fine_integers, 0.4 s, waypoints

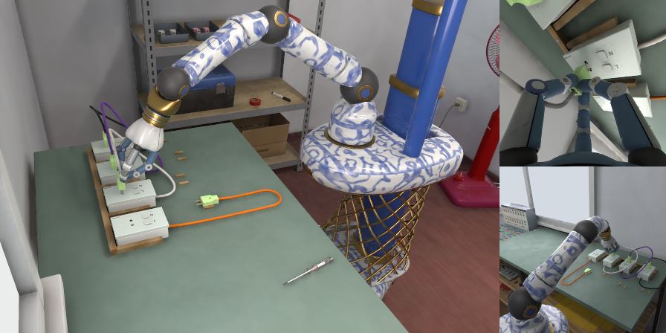R 762 63 90, 51 2 -86, -43 88 -23, 6, tips 0 -16 146, 2 1 142, -13 10 146. Base. Camera 861 966 686, -36 -76 -54, -92 40 5
76165,6318,9028,-6594,25293,-1479,645,0,-1585,14602,165,85,14167,-1270,968,14633,0,0,0

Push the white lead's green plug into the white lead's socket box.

76073,6602,9156,-6607,25345,-1492,0,0,-537,14162,-274,-199,13880,108,-105,13831,16,2,0
